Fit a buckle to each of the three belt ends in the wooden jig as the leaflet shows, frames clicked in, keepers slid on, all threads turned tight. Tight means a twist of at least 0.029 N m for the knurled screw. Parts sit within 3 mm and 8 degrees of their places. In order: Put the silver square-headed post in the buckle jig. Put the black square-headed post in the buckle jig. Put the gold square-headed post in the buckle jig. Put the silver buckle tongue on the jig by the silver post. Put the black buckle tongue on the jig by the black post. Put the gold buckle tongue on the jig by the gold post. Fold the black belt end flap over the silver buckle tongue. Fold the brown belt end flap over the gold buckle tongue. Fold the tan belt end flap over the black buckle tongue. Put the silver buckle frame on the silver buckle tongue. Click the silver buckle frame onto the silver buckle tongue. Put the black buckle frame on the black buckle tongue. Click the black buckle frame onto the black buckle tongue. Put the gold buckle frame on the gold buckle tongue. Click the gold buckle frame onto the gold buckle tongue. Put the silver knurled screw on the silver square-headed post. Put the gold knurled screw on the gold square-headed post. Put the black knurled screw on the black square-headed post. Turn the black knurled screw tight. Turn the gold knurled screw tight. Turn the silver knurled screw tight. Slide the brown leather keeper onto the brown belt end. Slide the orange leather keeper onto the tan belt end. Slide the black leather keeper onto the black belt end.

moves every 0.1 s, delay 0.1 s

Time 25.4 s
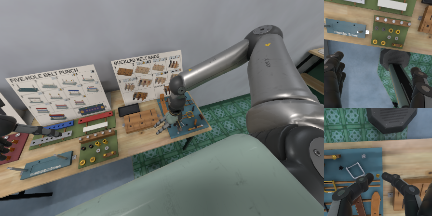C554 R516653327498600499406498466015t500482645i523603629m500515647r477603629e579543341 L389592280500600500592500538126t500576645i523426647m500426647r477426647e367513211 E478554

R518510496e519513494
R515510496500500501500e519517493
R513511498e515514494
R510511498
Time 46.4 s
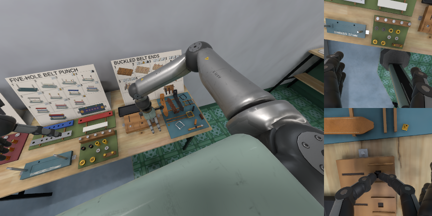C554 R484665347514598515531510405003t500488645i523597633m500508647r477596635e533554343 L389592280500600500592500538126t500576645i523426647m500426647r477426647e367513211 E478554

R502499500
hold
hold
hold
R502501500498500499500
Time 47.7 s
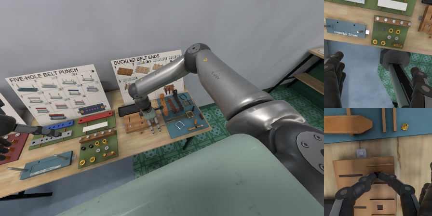C554 R483667346516598512531506405003t500488645i523597633m500508647r477596635e532555343 L389592280500600500592500538126t500576645i523426647m500426647r477426647e367513211 E478554

hold
R501500499
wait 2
Rt500501500m500499500r500502499
Rt500501500m500500501r500501500
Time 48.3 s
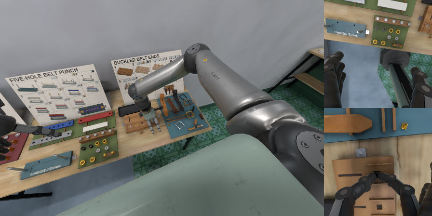C554 R483667346516598512531506405003t500488645i523597633m500508647r477596635e532555343 L389592280500600500592500538126t500576645i523426647m500426647r477426647e367513211 E478554

Rt500499500m500501500
hold
Rt500498500m500502500
Rm500503500
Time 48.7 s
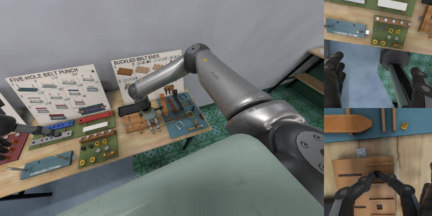C554 R483667346516598512531506405004t500486645i523597633m500508646r477595635e532555343 L389592280500600500592500538126t500576645i523426647m500426647r477426647e367513211 E478554

Rt500494499m500507500
Rt500495500i500503498m500510501r500504497
Rt500497500i500504497m500510501r500505496
Ri500504497m500508500
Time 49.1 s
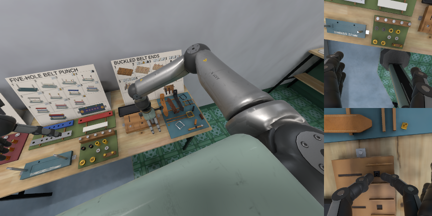C554 R483667346516598512531506405013t500482645i523599632m500513646r477597635e532555343 L389592280500600500592500538126t500576645i523426647m500426647r477426647e367513211 E478554

Rt500501500m500507501r500505496
hold
Ri500501499m500503501
hold
Rm500502501r500502498
R502498499m500499501
R502493499t500501500i500499501m500499500r500501499
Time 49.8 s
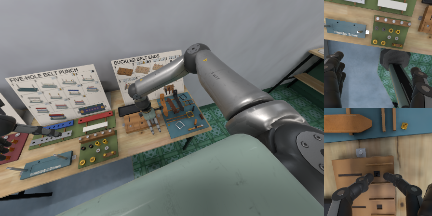C554 R483667346516598512531506405017t500483645i523602629m500518646r477601631e532555343 L389592280500600500592500538126t500576645i523426647m500426647r477426647e367513211 E478554

R504489499499496500500t500502500i500497502r500500499
R510486498497489500500i500496503m500498499r500500499
R518488496495481500500t500499500i500501499m500499500r500503497
R526493495493472501500t500501500i500502498m500499500
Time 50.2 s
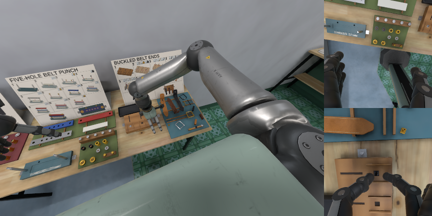C554 R485663346515598511538504408015t500484645i523600631m500517646r477598633e535552344 L389592280500600500592500538126t500576645i523426647m500426647r477426647e367513211 E478554

R530497494492467501500i500501500m500499500r500504497
R532499494492466501500i500498502r500502498
R531499493492465502500t500499500i500501499r500504496
R531500493493465502500r500503497e540498500
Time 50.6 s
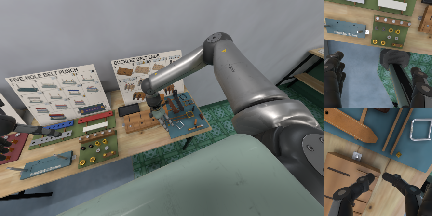C554 R496661343510599506575497434014t500484645i523601630m500516646r477600632e548548345 L389592280500600500592500538126t500576645i523426647m500426647r477426647e367513211 E478554

R529501493494467503500m500499501e538503498
R526504493495470503500e536508497
R520507495496476502500e529512497
R514512497498484501500
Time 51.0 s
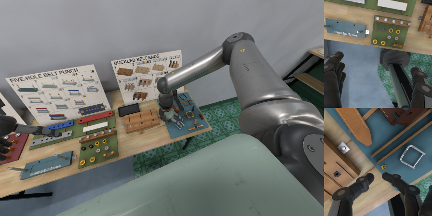C554 R508663341504600501598496478014t500483645i523602629m500515647r477602629e565549345 L389592280500600500592500538126t500576645i523426647m500426647r477426647e367514211 E478554

R507512499499492501500
R502505500
hold
hold
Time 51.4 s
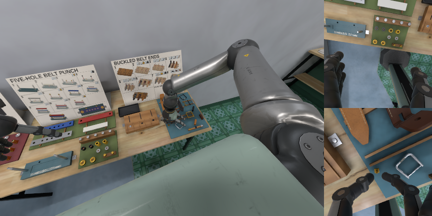C554 R512667340503600500600497493014t500483645i523602629m500515647r477602629e570552344 L389592280500600500592500538126t500576645i523426647m500426647r477426647e367513211 E478554

hold
R500505498500499500500
R499512497500498500500
R500513498
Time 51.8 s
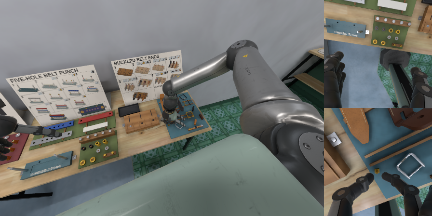C554 R512669340503600500600497494014t500483645i523602629m500515647r477602629e569553344 L389592280500600500592500538126t500576645i523426647m500426647r477426647e366513211 E478554

R501510499
R501506499
hold
hold
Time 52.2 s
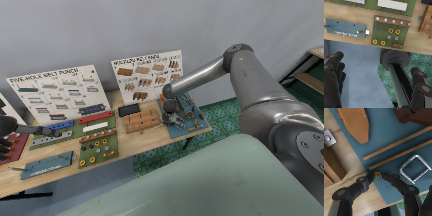C554 R512673339503600500600497495014t500483645i523602629m500515647r477602629e568556344 L389592280500600500592500538126t500576645i523426647m500426647r477426647e367513211 E478554

hold
Rt500501500m500497499
Rt500504500m500494499
Rm500494500
Rt500504500
Rt500504500m500496500
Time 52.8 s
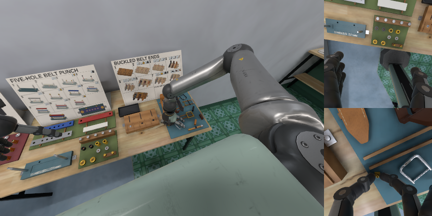C554 R512673339503600500600497495006t500486645i523602629m500510647r477602629e568556344 L389592280500600500592500538126t500576645i523426647m500426647r477426647e367513211 E478554

Rt500504500m500495500
Rt500502500m500495500
Rt500501499i500499501m500497498r500499501
R501499499i500498502r500497503
